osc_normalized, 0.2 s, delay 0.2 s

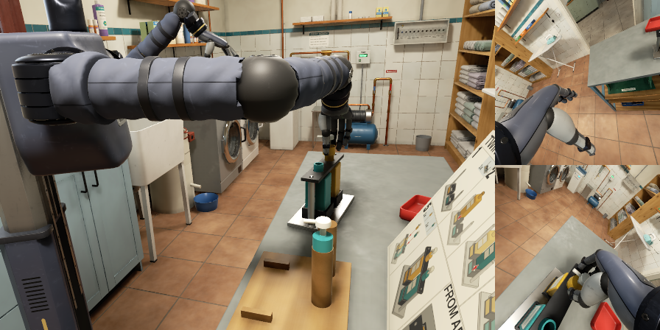R 617 -30 165, -3 1 -100, 50 87 0, 25, tips 15 25 124, 21 64 125, 4 66 125, -13 60 122, -28 62 110. L 417 446 346, 0 0 -100, -100 0 0, 96, tips 15 12 123, 21 -106 124, 4 -106 125, -13 -107 122, -28 -104 102. Base. Camera 250 -839 425, 18 93 -32, 98 -21 -5

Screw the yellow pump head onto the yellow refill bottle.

[-0.001, 0.005, 0.005, 0.000, 0.000, 0.000, 0.80, 0.000, -0.015, 0.010, 0.000, 0.000, 0.000, 0.000, 0.000, 0.000, 0.000, 0.000, 0.000, 0.000, 0.000, 0.000, 0.000, 0.000, 0.000, 0.000, 0.000, 0.000, -1.00, 0.000, 0.000, 0.000, 0.000, 0.000, 0.000, 0.000, 0.000, 0.000, 0.000, 0.000, 0.000, 0.000, 0.000, 0.000, 0.000, 0.000, 0.000]
